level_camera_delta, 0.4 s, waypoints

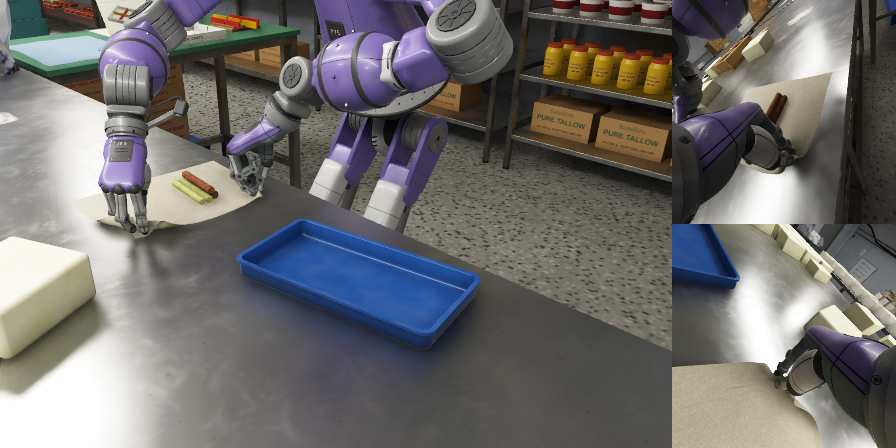R -312 449 869, 0 100 1, 4 1 -100, 0, tips 15 40 124, 23 50 126, 3 46 125, -10 43 56. L -148 450 1024, 1 100 0, 100 -1 -7, 0, tips 14 -39 125, 24 -48 125, 5 -48 126, -10 -42 56. Base. Camera 466, 0 46 89, 100 0 0

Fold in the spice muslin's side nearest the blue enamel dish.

R501483502500501500501t502519492i497490496m502493496r500500500 L497484502500500500500t502477491i497509496m501510495r500499499 B500500500
